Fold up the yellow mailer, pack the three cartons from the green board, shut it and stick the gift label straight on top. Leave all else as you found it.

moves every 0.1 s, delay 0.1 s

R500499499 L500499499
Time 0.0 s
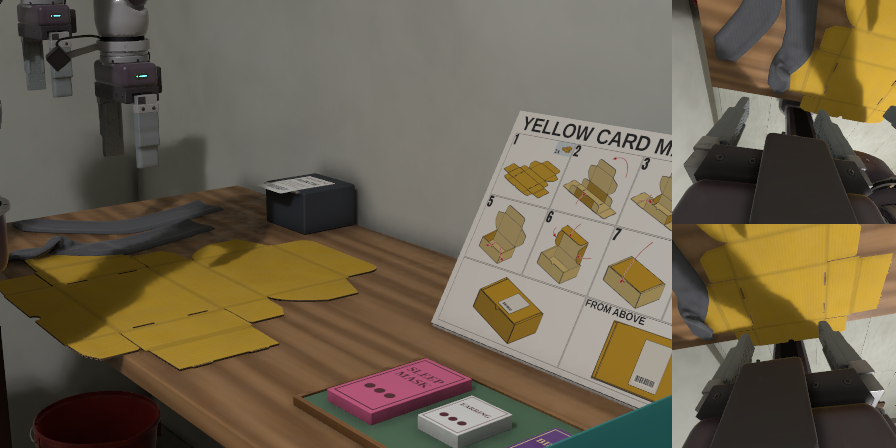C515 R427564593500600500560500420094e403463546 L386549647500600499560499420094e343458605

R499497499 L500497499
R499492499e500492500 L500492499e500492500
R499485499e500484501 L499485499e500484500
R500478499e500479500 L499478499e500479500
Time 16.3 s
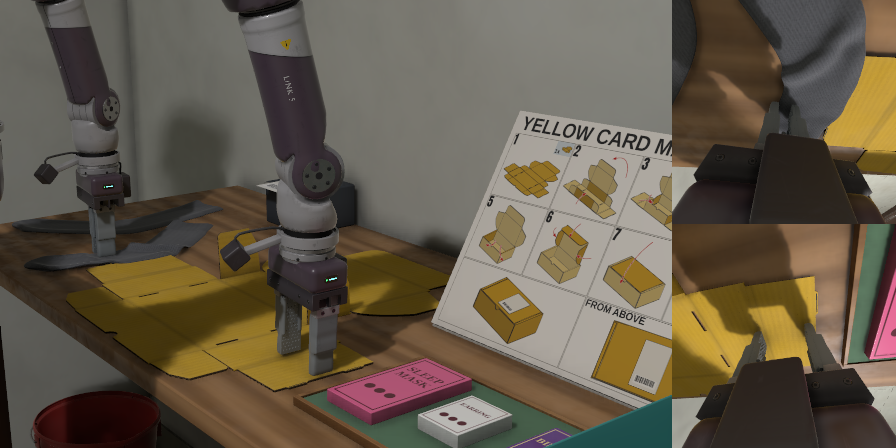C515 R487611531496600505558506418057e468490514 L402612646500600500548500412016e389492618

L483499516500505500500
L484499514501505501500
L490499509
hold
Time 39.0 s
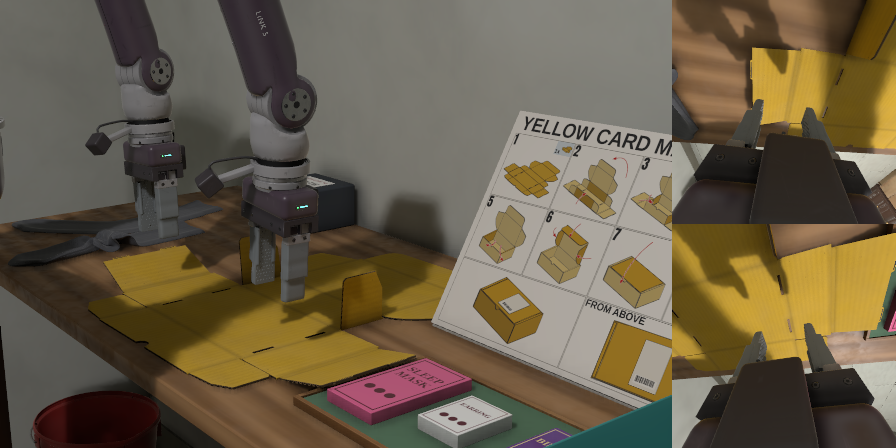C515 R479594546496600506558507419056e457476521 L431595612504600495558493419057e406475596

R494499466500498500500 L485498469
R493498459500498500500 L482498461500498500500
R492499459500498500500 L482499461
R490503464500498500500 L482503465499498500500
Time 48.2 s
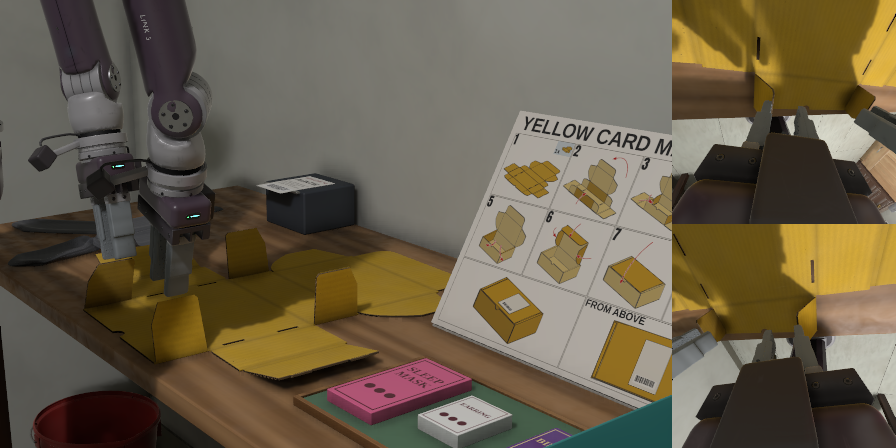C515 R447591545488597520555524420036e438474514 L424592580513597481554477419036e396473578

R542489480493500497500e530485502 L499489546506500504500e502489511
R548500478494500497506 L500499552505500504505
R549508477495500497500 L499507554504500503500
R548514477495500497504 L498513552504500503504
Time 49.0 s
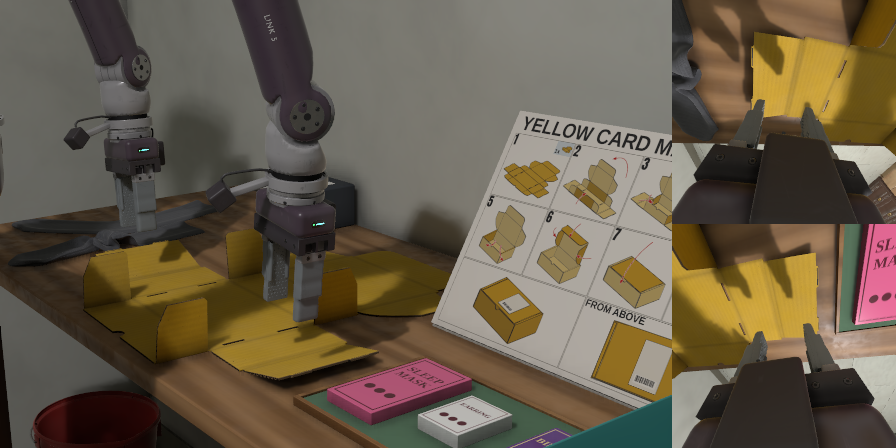C515 R485596529494600508556510418054e462475509 L423596621505600492556490417054e396478598

R516531491498500498500 L500524516
R505533495499500498503 L500523504502500500503
R500525499 L501518499
R498514501 L501511497
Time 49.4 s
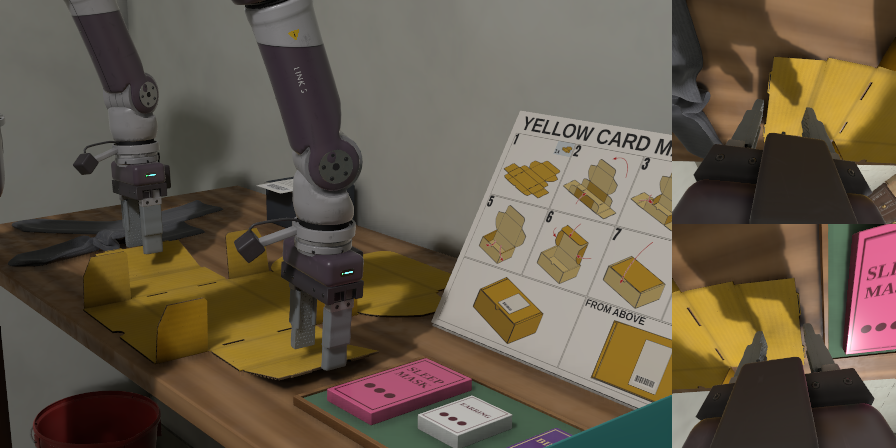C515 R491609526495600506556508418057e468488509 L423606627504600494556493418057e397488603

R495505504 L502505494
R494500507 L504501492
R494494508 L503498495
R493489509500500500497 L500497497
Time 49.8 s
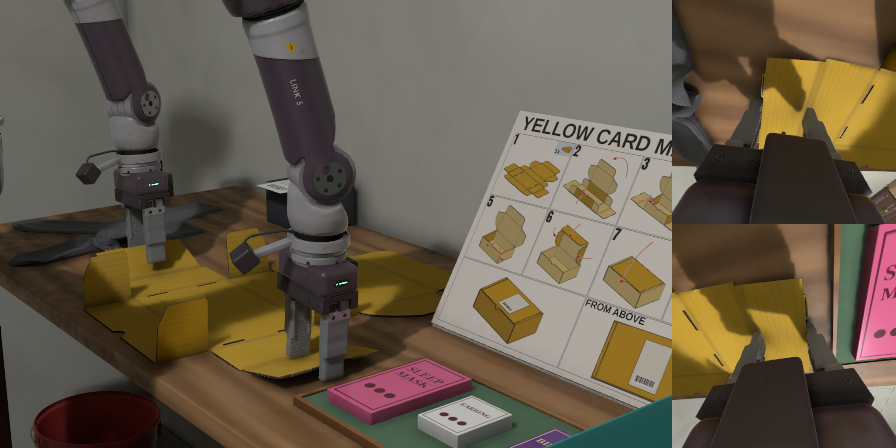C515 R490611528496600505556507418059e468491510 L424608625504600495556494418059e399490603

R492488510 L499497498
R491488511 L500496497
R491487512 L501493494
R491485512 L503489492
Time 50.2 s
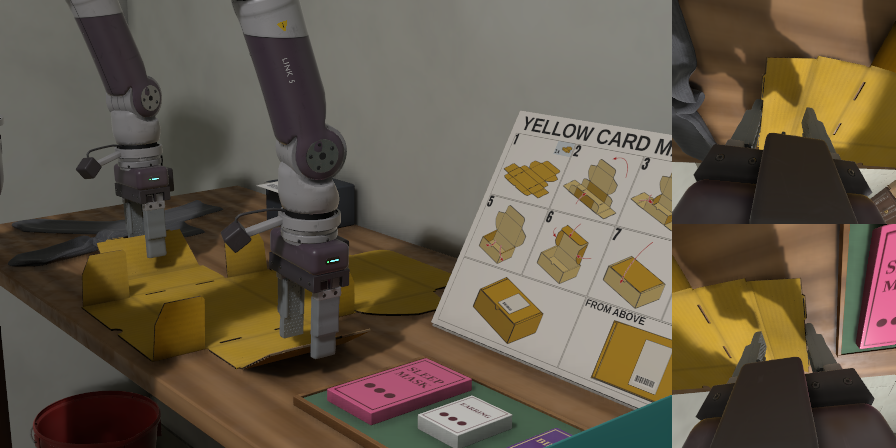C515 R488605531497600505556506417057e465486513 L424606625504600495556494418057e399489602

R490484513 L505486489
R490485514 L507485486
R488486516 L509485483
R487488517 L511487482
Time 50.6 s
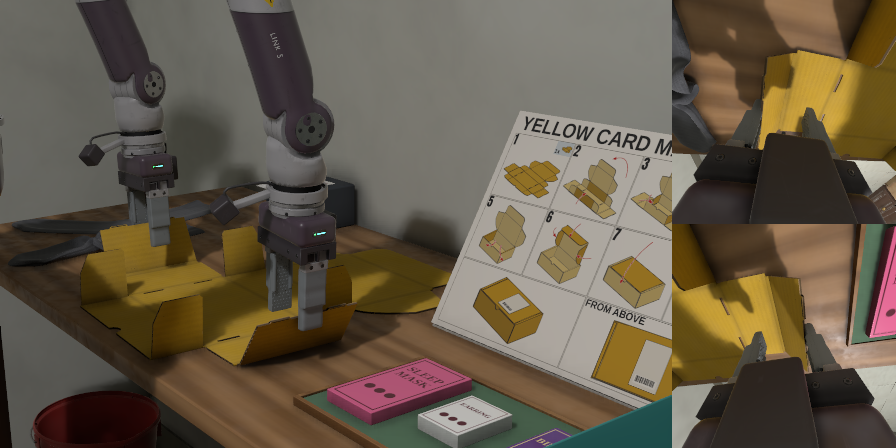C515 R484599537497600505556506417056e462481515 L427600621504600495556494418057e399483599

R486492519 L512491480
R487495519 L512495480
R492498512 L508497487
R497499504
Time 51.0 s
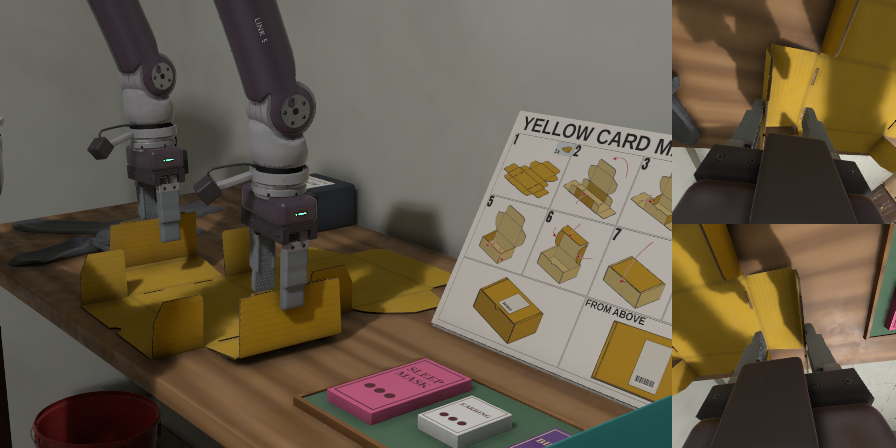C515 R478596545496600505556506417056e457478520 L432597613504600495556494418057e403480594

R499499500
hold
hold
R503488491 L494489507
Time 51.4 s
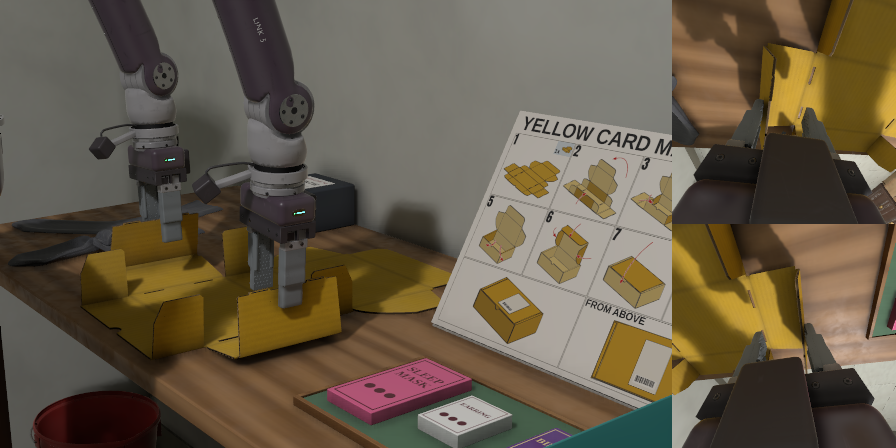C515 R478596545496600505556507418056e456478520 L433597613504600495556493418057e403479593

R505478484500497500504 L491480512500502499500
R494479488500487499500 L500481499499512497500
R481486495500477499506 L510488481498523496505
R476491499500469499500 L516495472499530495500
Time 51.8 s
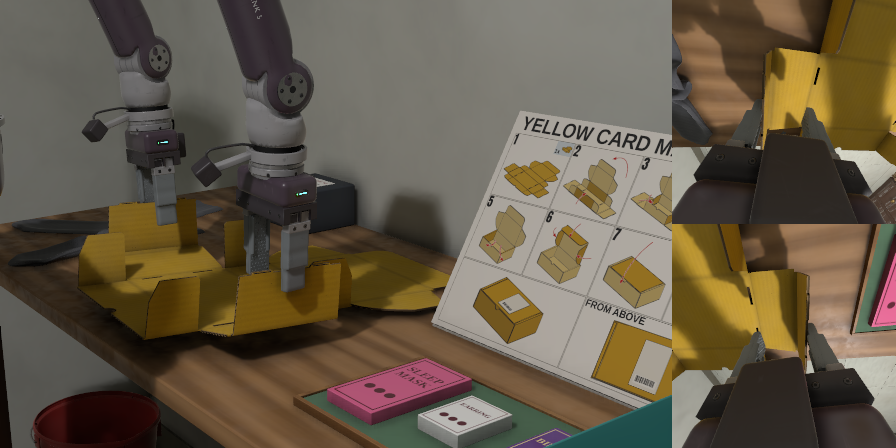C515 R477589541497600505567506426067e455472517 L432591613506600493545491411057e400475593

R477495499500466498505 L518498470499534493503
R477497499500465498500 L517500469498535493500
R476497499500464499505 L517500469498535493505
R475498499500464499500 L519504467499536492500
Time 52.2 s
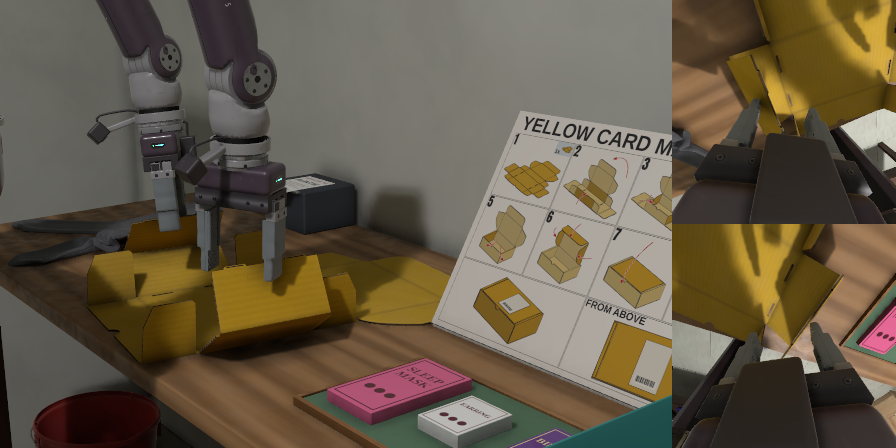C515 R467587541497600503595503468077e449467518 L440590601510599487495488401070e403474587

R475500499500465500505 L521508465499535492507
R476503499499464501500 L524513462500535492500
R477505499498465502506e495502503 L526515461502534492507e519516482
R476506498498465503500 L527516461502534491500e520516481
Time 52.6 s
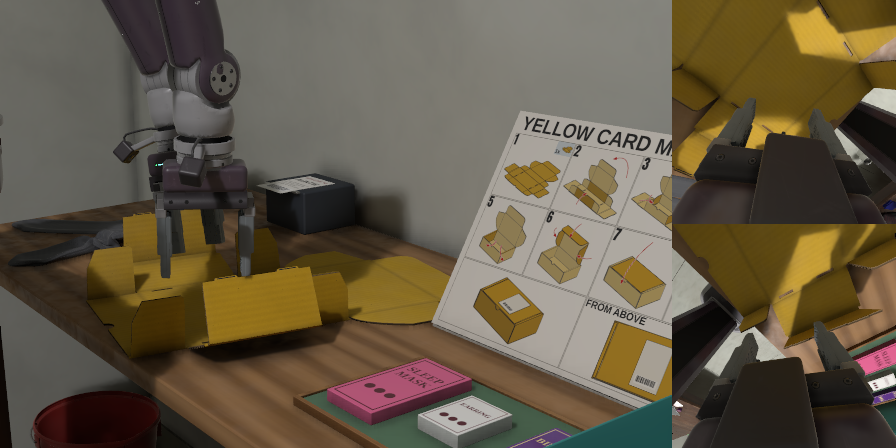C515 R457588540497600500598503522088e443466520 L450595585513597481444491417084e407479580

R478506498498467503500e494504504 L525515464502532491500e514519481
R486504498499480502500e497502507 L515508477501520494500
Re500500505 L504501492
R499500500500500500500
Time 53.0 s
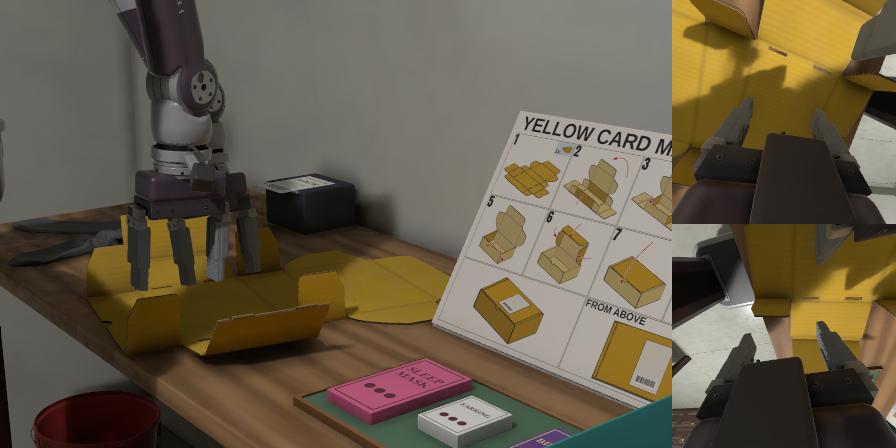C515 R450590540494600496582507557088e440468523 L459600573514597479417500444084e414486573

hold
R499499500500500500500
hold
R495499501500503500500 L498499500500503500500
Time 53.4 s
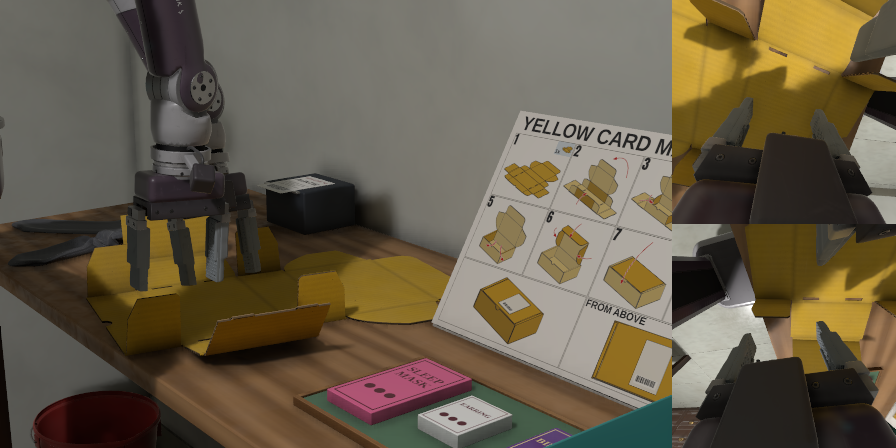C515 R450590540494600496582507557088e440468523 L459600573515597479418500443084e414486573

R488499503500508500500 L496499501500508500500
R482499505500510500500 L494499501500511500500
R480499506500511500500 L493500501500511500500
R485499505500509500500 L495500501500508500500
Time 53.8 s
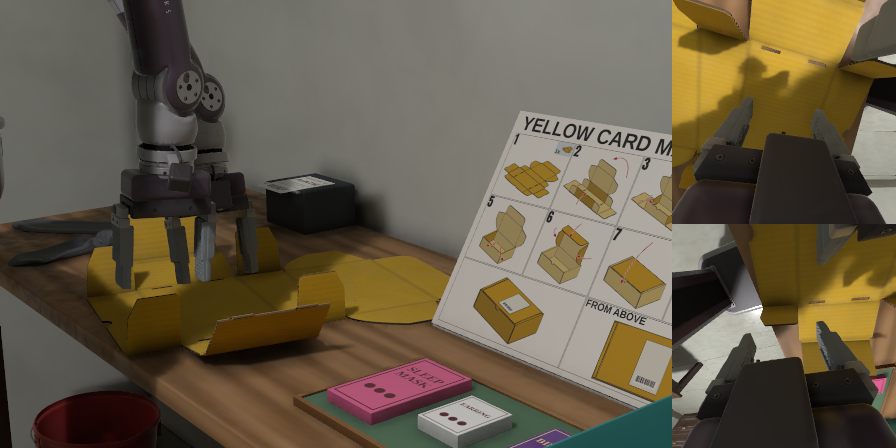C515 R444590542494600497588507547088e437467525 L457600574512597477411500454084e414486574

R493499502 L497499500500504500500
R498499500
hold
hold
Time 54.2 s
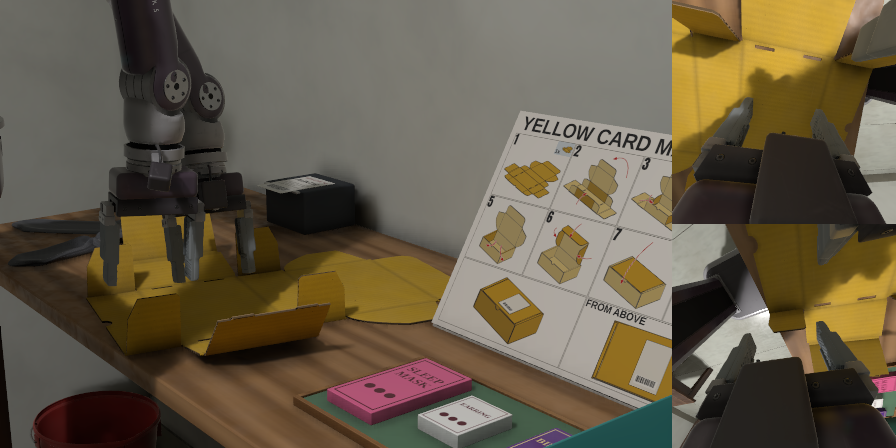C515 R442590543494600497591507542088e435467526 L456600574511597476409500459084e413487574

R499514499
R499528499
R500534498
R500532498
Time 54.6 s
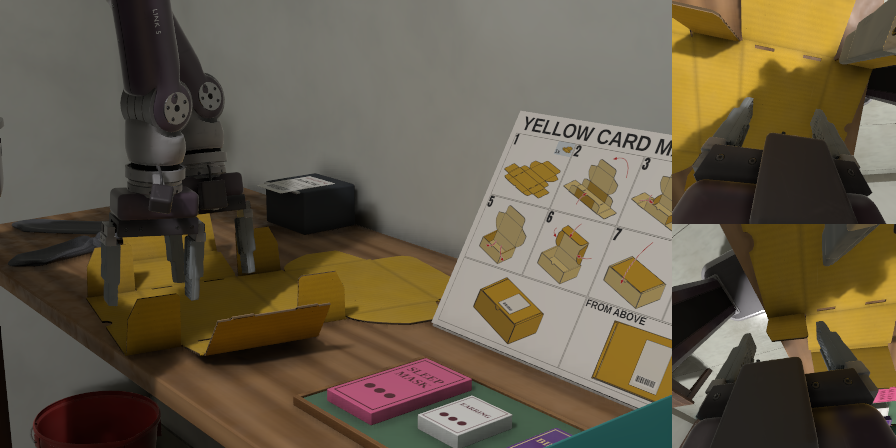C515 R442598543493600497591507542088e436472528 L456600574511597476409500458084e413487574

R499523498
R499513499
R499506499
hold
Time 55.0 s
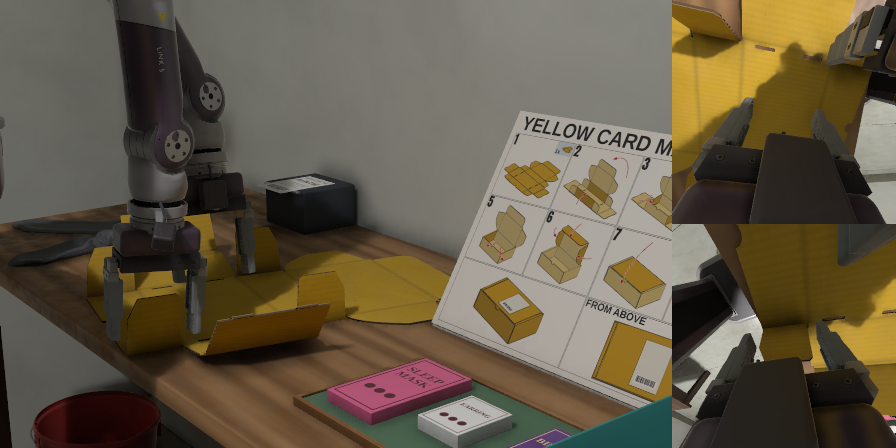C515 R442607542493600497591507542088e438482531 L456600574511597476409500458084e413487574

hold
R500499499500500500473
hold
hold
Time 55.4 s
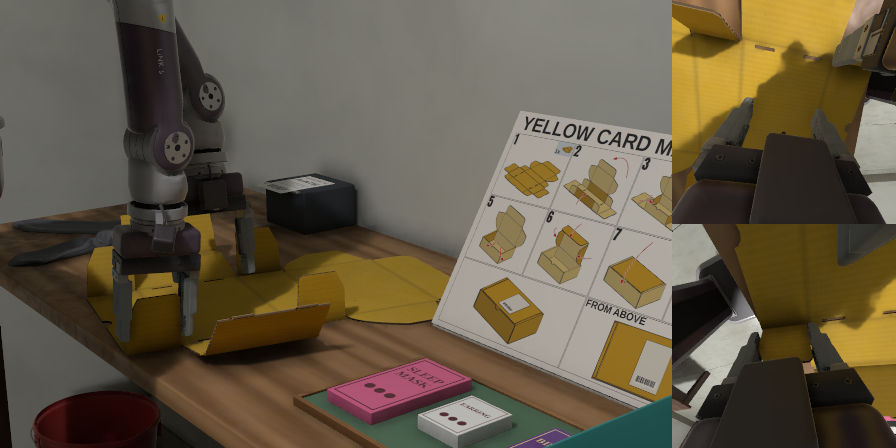C515 R442607542493600497591507542065e438483531 L456600574511597476409500458084e413487574

hold
L499500499
R503500498500497500494 L500502499500498500500
R506500496500495500500 L501505498500495500500
R508501495500494500500 L501506497501494500500
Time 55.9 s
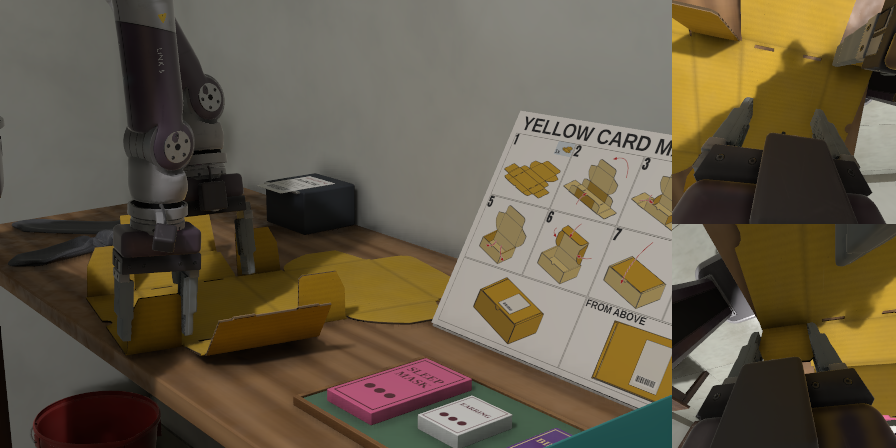C515 R442607542494600497590507543065e438482531 L456600574511597476410500457084e414487574

R508501495500494500500 L501506497501493500500
R509500495500493500500 L501506497500493500500
R509500495500493500500 L501506497500494500500
R508500495500494500500 L501506498500494500500
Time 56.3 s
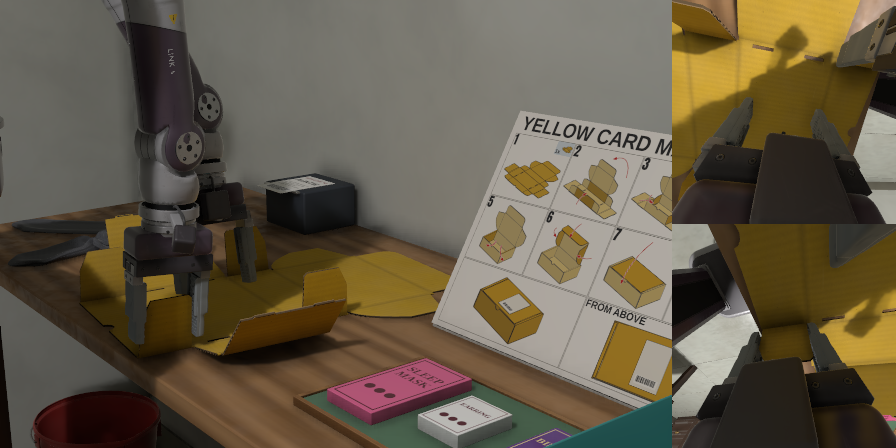C515 R446607540494600497585507552065e441483529 L457603573513597478414500448084e414489573

R507500495499495500500 L501505498500494499500
R504500497499497500500 L500503498
L500500499500499500500
hold
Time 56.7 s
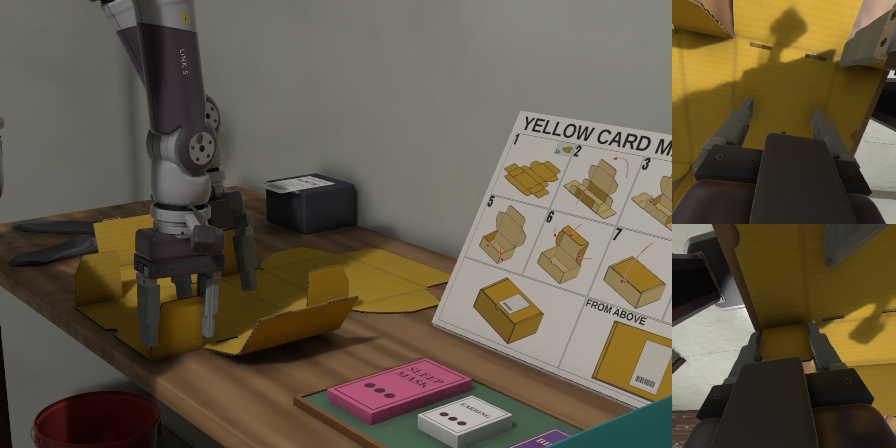C515 R449607539494600496581507558065e443483528 L458606572515597479418500442084e415491573

hold
R500500499500500500500 L499508499
R500500499499500501500 L499516499
R500499500496500506500 L499514500
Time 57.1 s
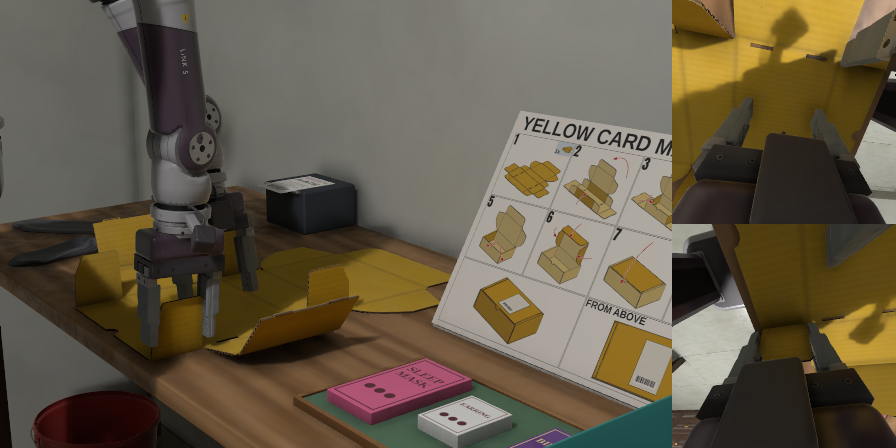C515 R449607539494600496581507558065e443483528 L458607572515597479419500442084e415492573

R501497501492500511500 L499509500
R501497502491500513500 L500507500
R502497502491500513500 L500506500
R502497502491500513500 L500507500
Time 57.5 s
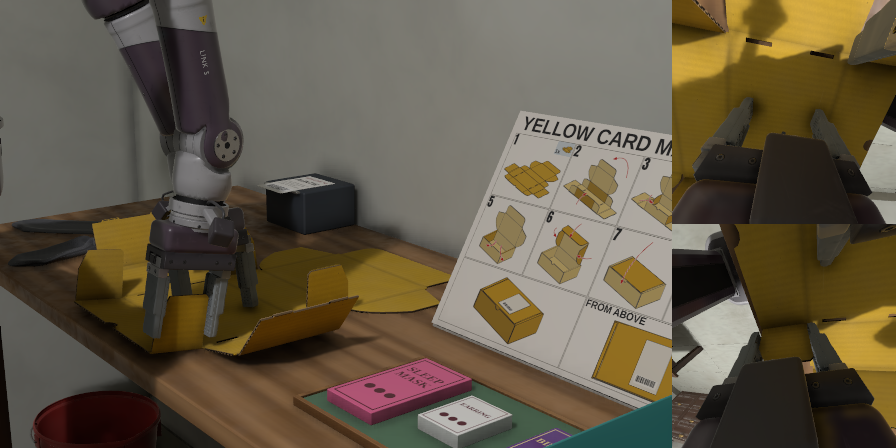C515 R450606539481597486579523557065e447485529 L458612572515597479419500442084e416496573

R502497502491500513512
R501499501494500509500
hold
hold
